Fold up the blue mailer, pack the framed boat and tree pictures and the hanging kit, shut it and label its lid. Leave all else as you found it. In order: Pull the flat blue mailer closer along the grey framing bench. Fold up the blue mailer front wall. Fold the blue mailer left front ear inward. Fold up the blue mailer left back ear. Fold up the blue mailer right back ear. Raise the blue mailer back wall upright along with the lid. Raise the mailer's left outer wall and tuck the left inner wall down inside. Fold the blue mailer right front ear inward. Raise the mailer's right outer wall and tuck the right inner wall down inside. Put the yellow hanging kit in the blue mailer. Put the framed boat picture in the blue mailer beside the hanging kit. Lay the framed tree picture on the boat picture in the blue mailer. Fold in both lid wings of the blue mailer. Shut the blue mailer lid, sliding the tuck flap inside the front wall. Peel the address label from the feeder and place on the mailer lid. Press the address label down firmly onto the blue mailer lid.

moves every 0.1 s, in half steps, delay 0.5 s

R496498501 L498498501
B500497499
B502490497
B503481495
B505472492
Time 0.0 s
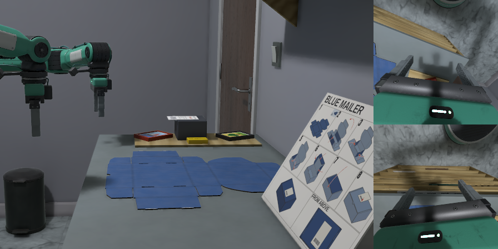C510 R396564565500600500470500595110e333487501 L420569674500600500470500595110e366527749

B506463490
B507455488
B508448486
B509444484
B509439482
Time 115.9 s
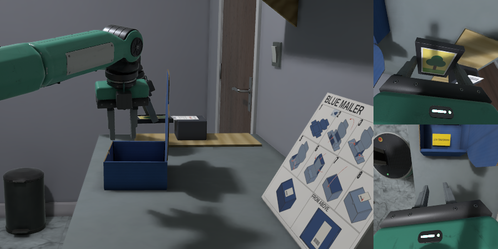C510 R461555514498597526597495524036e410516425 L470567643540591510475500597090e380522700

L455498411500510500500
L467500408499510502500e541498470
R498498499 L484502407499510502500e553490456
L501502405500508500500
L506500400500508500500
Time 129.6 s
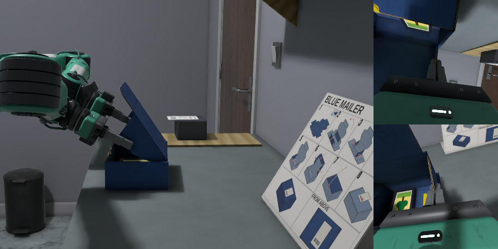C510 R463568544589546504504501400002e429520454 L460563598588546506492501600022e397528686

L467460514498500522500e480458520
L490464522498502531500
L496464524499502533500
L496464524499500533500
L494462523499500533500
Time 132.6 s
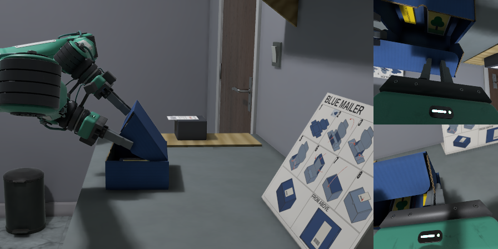C510 R464568544589545504504501400002e429520453 L458553584573568504494500600022e405511673

L485496500
hold
hold
R498498501501502498512
hold
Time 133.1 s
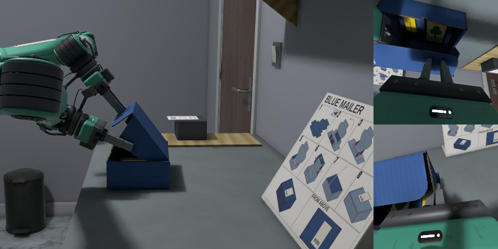C510 R464569544592539505506500400002e430522454 L452552584562578503494500600022e405510673

R498498499
hold
R494498498499500502500
R476502498498500514500e499488498
R458504495497500528500e496480491
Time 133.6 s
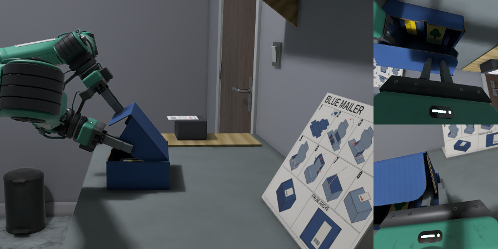C510 R464570544592538505505500400014e430522454 L452551584561579504494500600022e405510673

R460498479498500532500
R470490459498500531500
R485480432499500527500
R501472418500500525500e437472402
R532472434500500525500 L492504498501500498500
R561476465499500529500 L488510499499500496500
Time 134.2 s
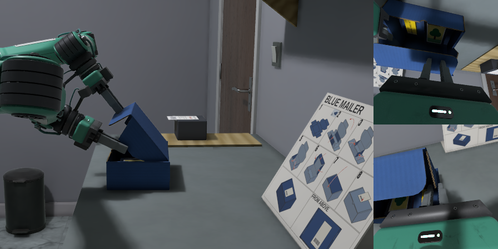C510 R457570541585553504505500400014e428519451 L452551584561579503494500600022e405509673

R581478484498500532500 L487514503
R588480495498500532500 L487516503
R588490511498500531500e528486543 L487516501
R586500525497500528500 L485516500
R587502531497500528500 L487514501
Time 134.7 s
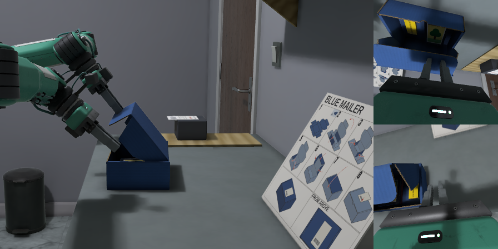C510 R462564525568573504506500400014e416513432 L450552583563578504494500600022e405510673

R581504530497500526500 L491510502
R547502519500500515500
L496500499
hold
R496498499 L496498499
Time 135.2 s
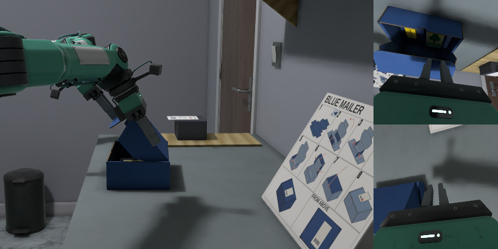C510 R485562527546589503506500400014e423510444 L448557583563578504494500600022e405512673

hold
hold
R507506543499500502540
R516514587498500506540
R519518607498500508540 L499500504500500500500
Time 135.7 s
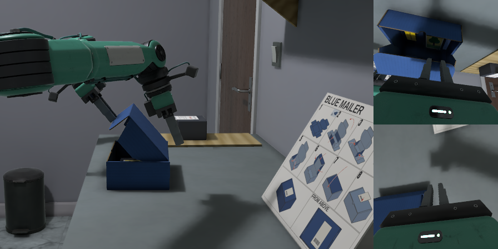C510 R494562530537593503506501400014e426511450 L447557583563578504494500600022e405513673

R516520604498502506540e531504608
R511520598501500504540
R507522597501500504525
R499532595500500506500
R488540590
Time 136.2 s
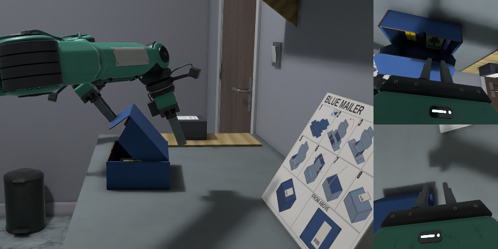C510 R497565543534594502506500400055e432512465 L447557583563578503494500600022e405513673

R472552565499500502500
R461558537
R467538514501500498500
R475512502501500496500
R478500496501500496500
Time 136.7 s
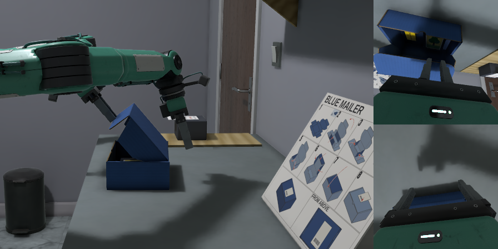C510 R499573570528596502505500400110e437516491 L447558584563578503494500600022e405513673

R480500497501500496500
L501498498
R492502500501498498500
hold
hold
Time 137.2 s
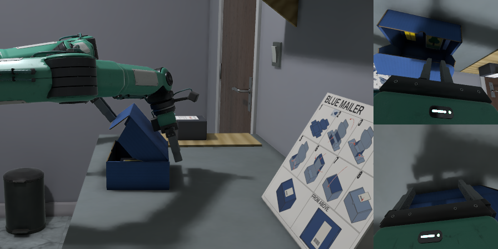C510 R492583578529596501505500400110e437520493 L447558584563578503494500600022e405513674

hold
R498504499500500494500 L502508499502500494500e502504501
R498508499501500490500 L506518500501500488500e502508499
R500510500 L508524500500500485500
R501512498 L508524500500500485500
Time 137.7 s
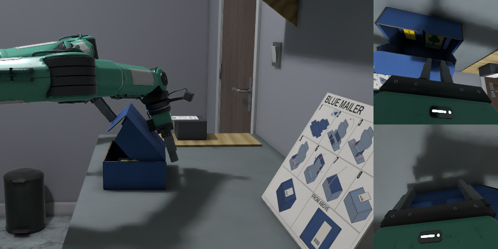C510 R490583578530595502505500400110e437520492 L447558584563578503494500600022e405513673

R502514499 L510522501502498486500
R502512499499500496500 L510516501502498486500
R502512499 L508516500
R502516499 L506520500
R505520497 L501522498
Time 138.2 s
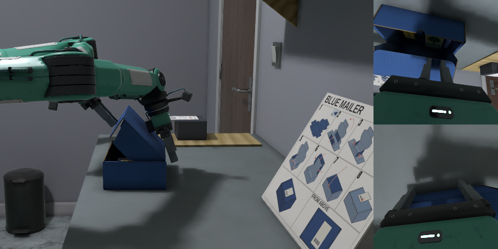C510 R490583578532595502505500400110e437520492 L448562584570571503495500600022e406515673

R507524498 L496522499
R507526498 L494520500
R507528498 L494516500
R507528498 L492512498e502502501
R509530498 L492508498
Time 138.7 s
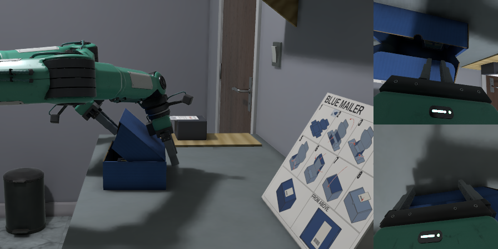C510 R491586578533594502505500400110e437521492 L450568584574567504494500600022e407519673

R509530498 L494506498
R507530498 L496506499
R507526498
hold
hold
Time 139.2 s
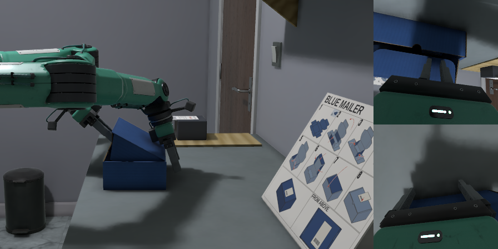C510 R493591578532595502505501400110e438524494 L447572583574567504494500600022e407521672

hold
R505520497500500494460 L493472512505504497514
R506522500500502494460 L485448525511510497500
R504520499500502494460 L499452541519516497500
R502504499500500494460 L514466557526520497500e453462552
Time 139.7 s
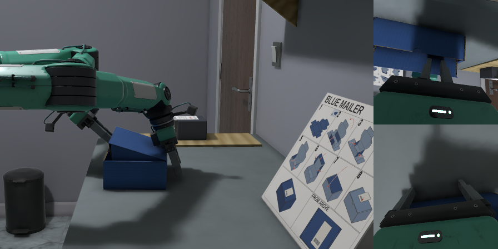C510 R494593578532595502505500400110e438525494 L446573583574567504494500600022e407522672

R492464498499500498469 L518474563528522497500e446462554
R483426495499500504500 L520476565530522498500e444472553
R478406482499500510500 L521482568530522498500
R473412470498500514500 L521490568530520498500
R463424469498500514500 L523494568530520498500
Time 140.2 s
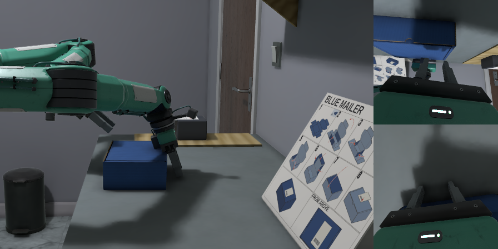C510 R494595578533595502505500400040e438526495 L446564592576565505505486599036e400514680

R447438473500500515500 L523496570530522498500e441494544
R427454485501500513500 L523494570530522496500
R411466493499500510500 L523494570530520496500
R405474498497502510500 L521496576530520498500
R405480498497500510500e495482486 L521500582529520499500
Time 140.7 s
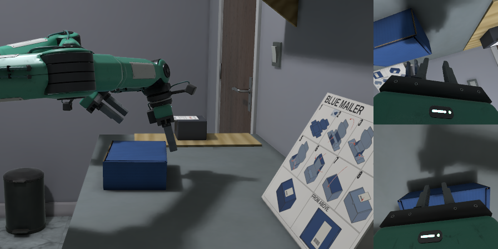C510 R487573573524597501505500400030e437516488 L453560611578562507525459588036e384510695

R402492496500500508500e496486484 L521506593530518498500
R408506494500500508500 L520508596530516498500
R441528495 L519510600529516499500e437516527
R476548498 L518510602529516499500e440512521
R494556498501500498500 L520512603530518498500e446512517
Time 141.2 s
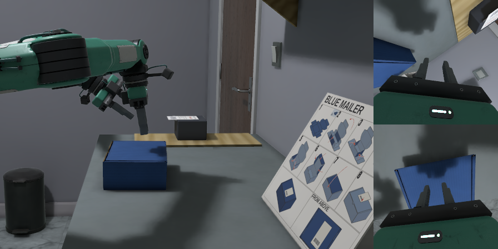C510 R464564572514599500505500400030e435509481 L459560633581558507539436566036e366511706

R499550498502500494500 L521510601530518498500
R499540498501500498500 L519508600528516497500
R499532498501500504500 L516510602527516499500e462524511
R501518498501502504500 L518510602529516499500
R499510498 L518510594527516499500
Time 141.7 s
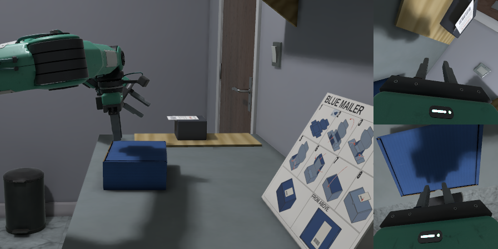C510 R451573571512599500505500400030e435513479 L465563662583554509547421539036e348515713

R499486498499500504500 L512506555517510498500
R506458493498500506500 L504500518
R532446471499500504500
R560454448500500506500
R575464437500500508500
